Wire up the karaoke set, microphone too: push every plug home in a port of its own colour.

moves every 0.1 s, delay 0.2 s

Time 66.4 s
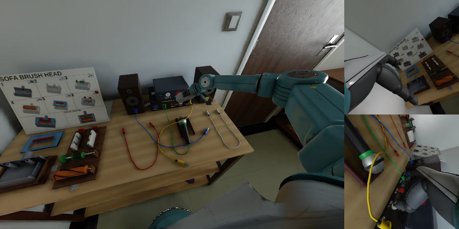C547 R510617378491589544402501478010t517529607i518565608m506544574e589550321 L380530270501600500539500408096t515512623i521394624m504394625e370534201 E477547

R453501472501485500500e474504509
R454503471500485501500e472506508
R455505472500486501500
R459507475501487501500
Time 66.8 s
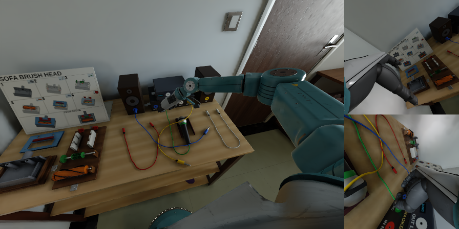C547 R489617366481589542410501457010t517529607i518565608m506543574e579550324 L380530269501600500539500408096t515512623i521394624m504394625e370534201 E477547

R465508479501489501500
R476508486501492501500
R485506491500495500500
R493503496500498500500
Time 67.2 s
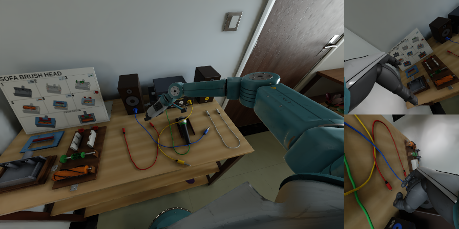C547 R472620356472588539419500441010t517529607i518565608m506543574e567554327 L380530269501600500539500408096t515512623i521394624m504394625e370534201 E477547

hold
hold
R501500500
R501501500
R500508500
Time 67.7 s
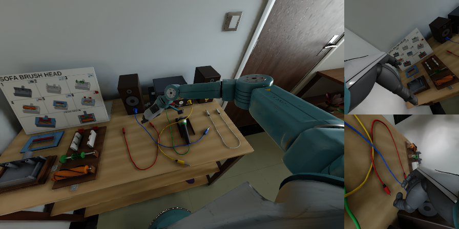C547 R470621354471588538421500439010t517529607i518565608m506543574e563556327 L380530269501600500539500408096t515512623i521394624m504394625e370534201 E477547

R500517500e497507499
R500524499e496513497
R501526499500500501500e496515496
R501522500
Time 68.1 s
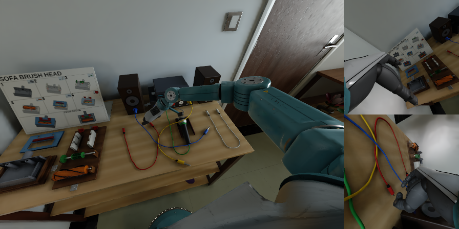C547 R470626354471588538421501439010t517529607i518565608m506543574e563558326 L380530269501600500539500408096t515512623i521394624m504394625e370534201 E477547

R500515500
R499507500
R500502500
hold
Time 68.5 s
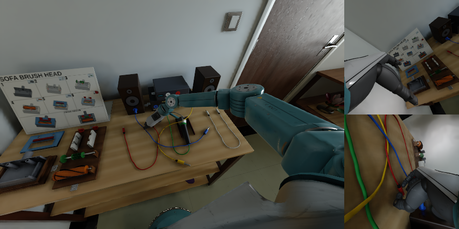C547 R470634354470588538421500439010t517529607i518565608m506543574e561564325 L380530270501600500539500408096t515512623i521394624m504394625e370534201 E477547

Rt500505500i500495500
hold
Ri500495500
Ri501495500
Ri501495500
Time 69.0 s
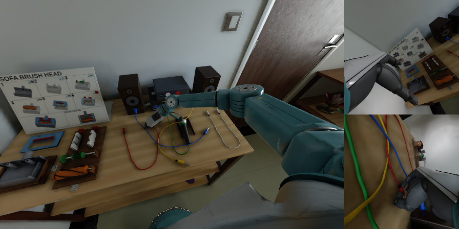C547 R470634354470588538421500439005t517533607i518562608m506543574e561564325 L380530270501600500539500408096t515512623i521394624m504394625e370534201 E477547

Rt501501500i501495500
Rt501501498i501496498m500500499
Rt501506496i501493496m500500497
Rt501509495i502491494
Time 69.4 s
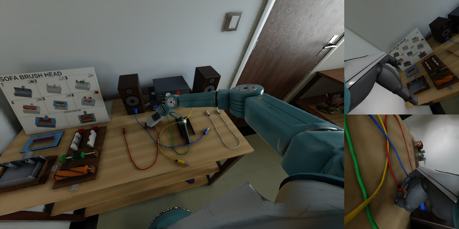C547 R470634354470588538421500439002t517534607i519558609m506543574e561564325 L380530270501600500539500408096t515512623i521394624m504394625e370534201 E477547

Rt501507497i501493496m500500497
Rt500504499i500495498m500500497
Rm500500497
Rt500504498m500500497
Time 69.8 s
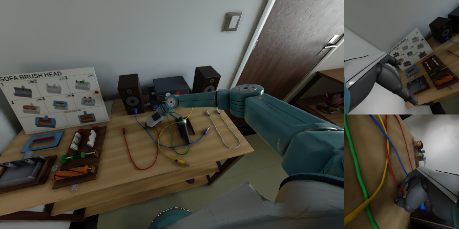C547 R470634354471588538421500439001t518534606i520557608m506543571e561564325 L380530270501600500539500408096t515512623i521394624m504394625e370534201 E477547

Rm500500497
hold
R500498500m500500497
R501495500
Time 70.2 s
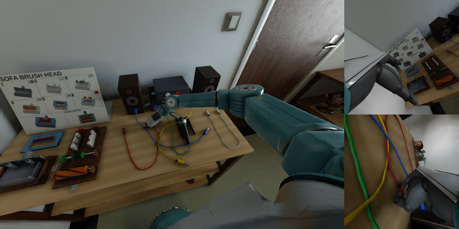C547 R470634354471588538421500439001t518534606i518557608m506544567e561564325 L380530270501600500539500408096t515512623i521394624m504394625e370534201 E477547

R503488501500501500500
R506480504500502500500m500501498
R512473509500504500500
R522470515499507499500
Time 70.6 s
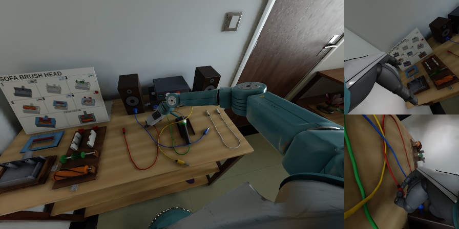C547 R471630354471588538420500440001t518534606i518557608m506544565e562562325 L380530270501600500539500408096t515512623i521394624m504394625e370534201 E477547

R532474522498511499500e526479500
R540483528498514499500e529483497
R544494531498515499500e527491495
R544505532498515499500e522499494
